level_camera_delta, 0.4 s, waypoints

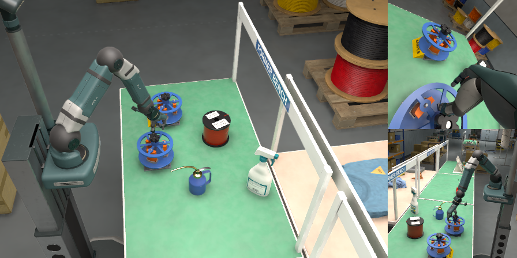R -179 1378 1410, -11 99 -13, 65 17 74, 33, tips 17 15 124, 15 81 125, 6 44 74. Base. Camera 2420, 0 70 72, 100 0 0

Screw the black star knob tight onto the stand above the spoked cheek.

R518501497500500500504t494496500i500501500m500500500 B500500500
